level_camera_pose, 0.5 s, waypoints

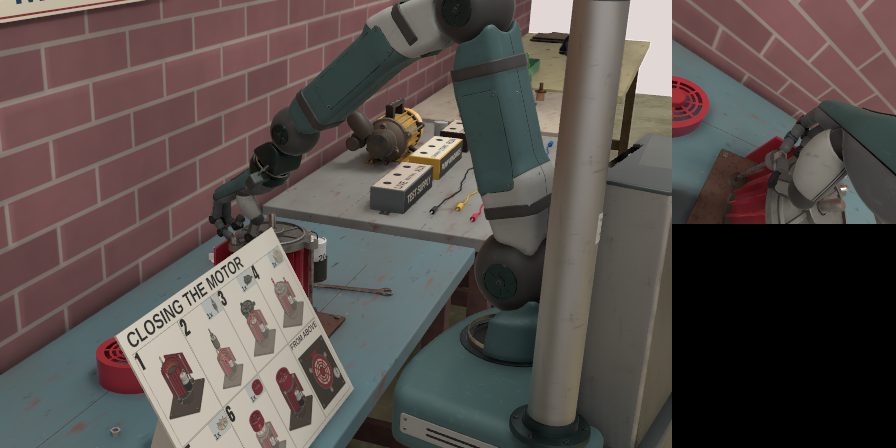R -153 534 1369, 0 100 0, -79 0 61, 2, tips 17 34 106, 19 58 108, 7 44 77. Base. Camera 720, 1 34 94, 100 -2 0
R462633592500600500421500561002t500500500i500500500m500500500 B500500500

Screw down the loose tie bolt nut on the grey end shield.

R462633592501600500421500561007t500497500i502504500m500500499
